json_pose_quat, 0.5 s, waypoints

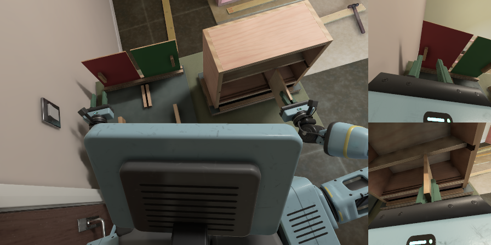R 436 -512 176, 96 -6 -28, -7 -100 0, 8. L 691 237 224, 98 -12 -19, -12 -99 1, 36. Base. Camera 162 -55 1024, 33 -2 -94, -32 -94 -9
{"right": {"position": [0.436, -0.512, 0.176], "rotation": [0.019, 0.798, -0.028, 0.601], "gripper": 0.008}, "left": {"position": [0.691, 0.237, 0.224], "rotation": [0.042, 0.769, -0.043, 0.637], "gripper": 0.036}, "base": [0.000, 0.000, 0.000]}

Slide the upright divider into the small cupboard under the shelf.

{"right": {"position": [0.440, -0.507, 0.169], "rotation": [0.020, 0.800, -0.020, 0.600], "gripper": 0.000}, "left": {"position": [0.691, 0.238, 0.224]}}
